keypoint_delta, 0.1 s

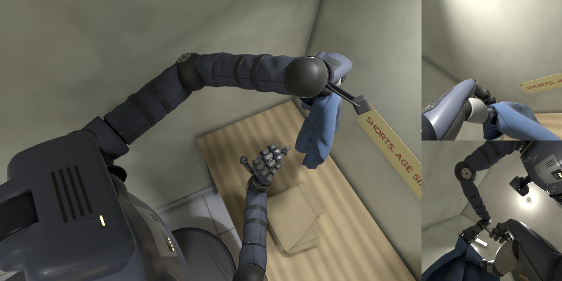R 135 740 346, 66 -67 34, -59 -74 -31, 52, tips 15 13 124, 21 80 125, 4 80 125, -12 81 122, -27 83 109. L 242 574 425, 15 98 16, -66 22 -72, 0, tips 14 -38 125, 22 -51 126, 6 -52 127, -13 -47 122, -27 -49 109. Base. Camera 1916, -8 89 46, 100 9 0

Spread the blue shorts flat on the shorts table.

R513494516507501490498495492t500500500m500500500r500500500l500501500 L500500500t506462480i497523489m499513493r500500499l500500500 B500500500
